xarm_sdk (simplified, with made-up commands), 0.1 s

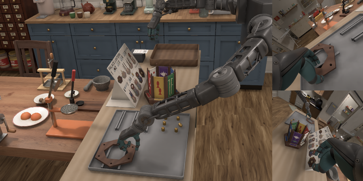R 574 -409 295, 0 0 -100, 50 87 0, 28, tips 15 26 124, 24 68 125, 6 69 125, -10 41 66. L 652 464 57, -6 1 -100, -99 10 6, 42, tips 15 -18 124, 24 -75 125, 6 -76 125, -10 -40 66. Base. Camera 435 1578 988, 13 -87 -48, -99 -11 -7
right.set_servo_cartesian([574.4, -409.5, 295.3, -179.9, 0.2, 150.2])
right.set_gripper_position(245)
right.move_thumb(15.4, 25.8, 123.9)
right.move_index(24.1, 68.3, 125.3)
right.move_middle(6.0, 68.7, 125.2)
right.move_ring(-9.9, 40.5, 65.7)
left.set_servo_cartesian([652.0, 463.5, 57.1, 176.7, 0.2, -95.7])
left.set_gripper_position(373)
left.move_thumb(14.8, -18.2, 124.3)
left.move_index(23.7, -75.0, 125.1)
left.move_middle(6.5, -75.7, 125.0)
left.move_ring(-10.3, -39.9, 66.0)
base.move(0.0, 0.0, 0.0)

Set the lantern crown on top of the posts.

right.set_servo_cartesian([574.3, -410.3, 295.5, -179.9, 0.2, 150.2])
right.set_gripper_position(240)
right.move_thumb(15.4, 25.4, 124.0)
right.move_index(24.1, 68.3, 125.2)
right.move_middle(6.1, 68.2, 124.5)
right.move_ring(-9.9, 40.2, 65.4)
left.set_servo_cartesian([652.3, 461.4, 38.1, 176.7, 0.4, -95.7])
left.set_gripper_position(369)
left.move_thumb(14.5, -18.6, 124.4)
left.move_index(23.7, -74.5, 125.3)
left.move_ring(-10.4, -39.9, 66.0)
base.move(0.0, 0.1, 0.0)
